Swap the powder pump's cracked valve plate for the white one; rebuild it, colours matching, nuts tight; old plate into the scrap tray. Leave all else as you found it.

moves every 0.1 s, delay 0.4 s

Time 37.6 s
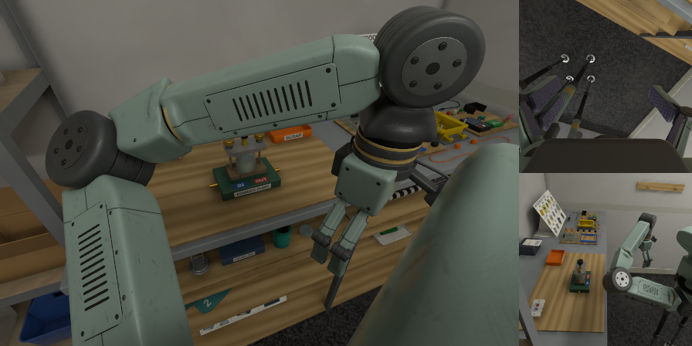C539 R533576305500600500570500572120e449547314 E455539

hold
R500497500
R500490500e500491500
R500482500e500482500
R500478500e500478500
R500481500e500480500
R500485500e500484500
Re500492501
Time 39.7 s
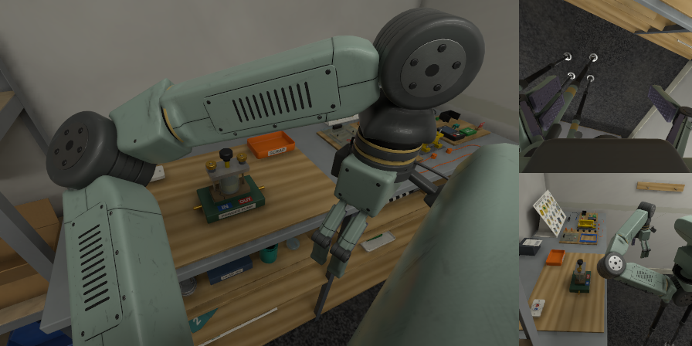C539 R533576305500600500570500572120e447547311 E455539

B523463439
B521468447
B517474458
B512482471
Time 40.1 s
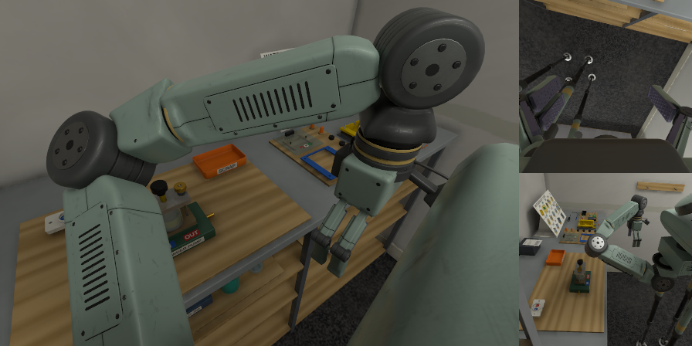C539 R533576305500600500570500572120e446547310 E455539

B506491484
hold
hold
hold
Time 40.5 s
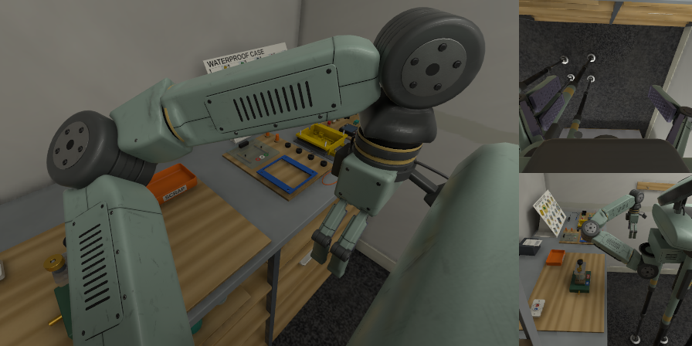C539 R533576305500600500570500572120e448547312 E455539

hold
hold
hold
E502500
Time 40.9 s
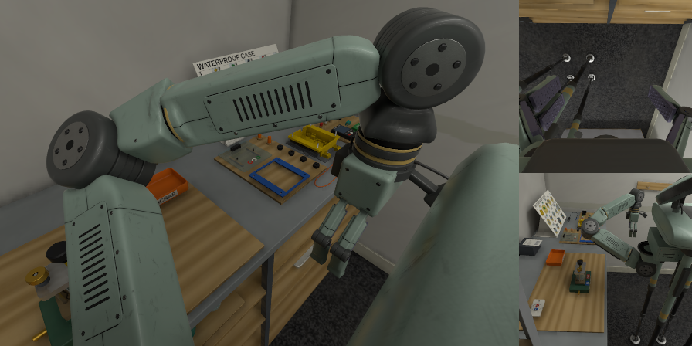C539 R533576305500600500570500572120e450547315 E455539

E518500
E547500
E581500
E610500
E624501
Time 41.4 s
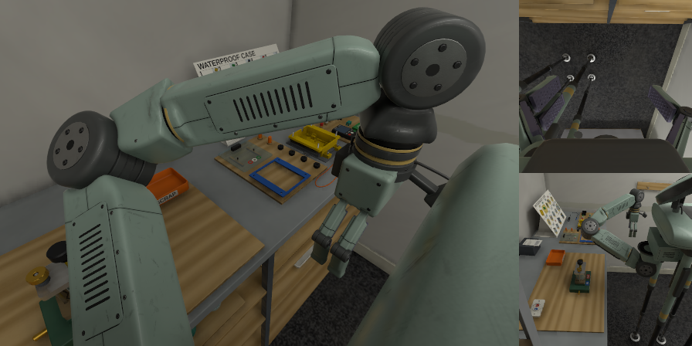C539 R534576305500600500570500571120e450547315 E455539

E621501
E602500
E569500
hold
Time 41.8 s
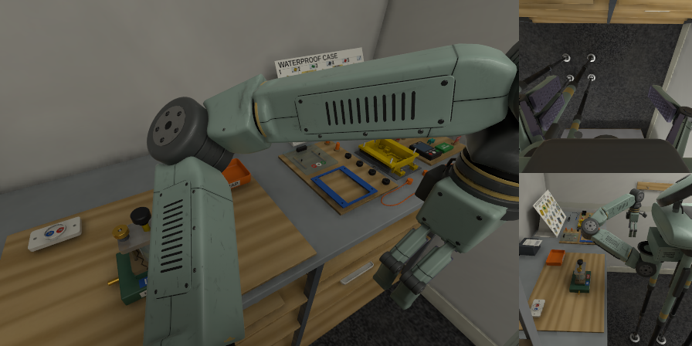C539 R558576289500600500590500543120e482547326 E475539

hold
hold
hold
hold
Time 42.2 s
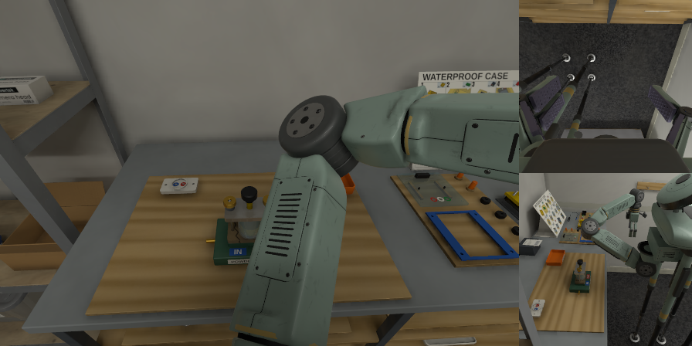C539 R578576260500600500600500503120e524547325 E498539

hold
R493499506500496500460
R486499514500492500460
R476498524500486500460e457495509
R469497530500482500460e440490507
R464496534500480500460e437497505
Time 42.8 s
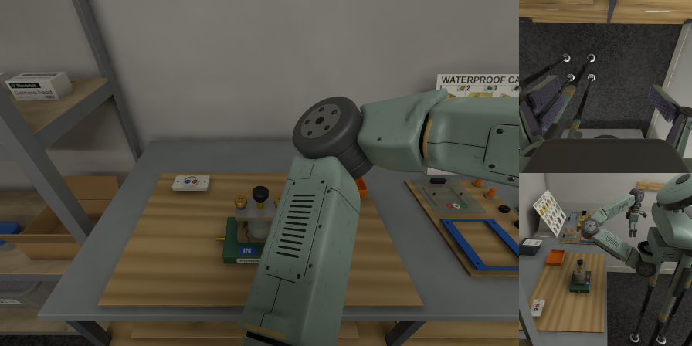C539 R579576258500600500600500500120e526547324 E500539

R462496537500479500460e437504503
R463497537500479501460e432498495
R463497536500478501466e433498489
R462496536500478501500e434498483
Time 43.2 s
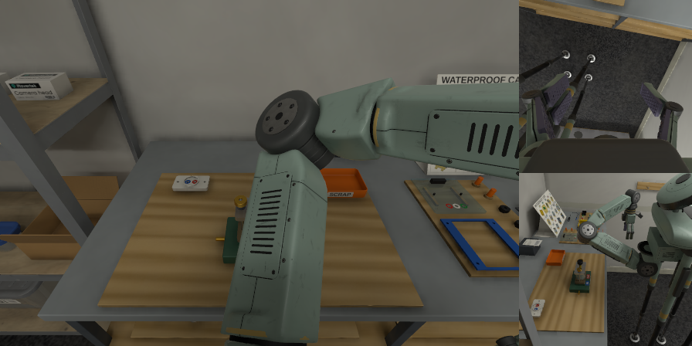C539 R569575267500600500598500519098e510545327 E500539

R462496537500478501500e436497477
R462496538500478501500e442500475
R463496537501479501500e446498470
R462497538501478500500e450497466
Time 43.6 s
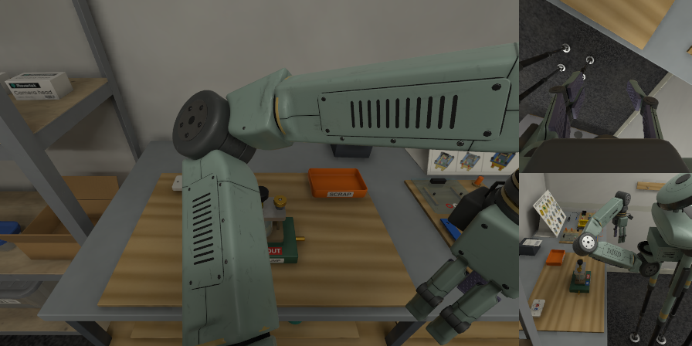C539 R553573283501600500587500549061e481546326 E500539

R463497536501479500500e456492461
R463496536500479501500e463495465
R463496537500478501500e473500473
R463497537501478501500e475497471
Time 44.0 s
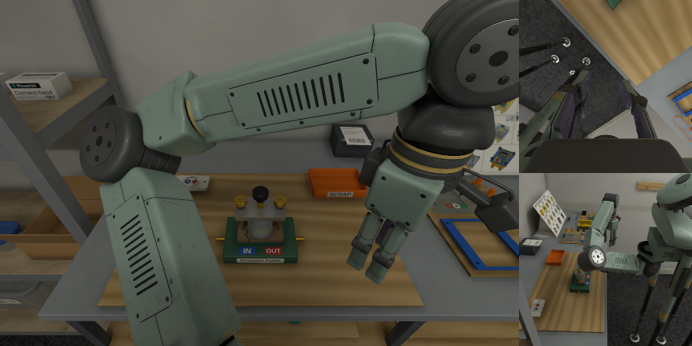C539 R537572299500600499567500575046e455546315 E500539

R463497537501479501500e480490468
R464496536501479501500e485492474
R466496534501480500500
R473498527501485500500
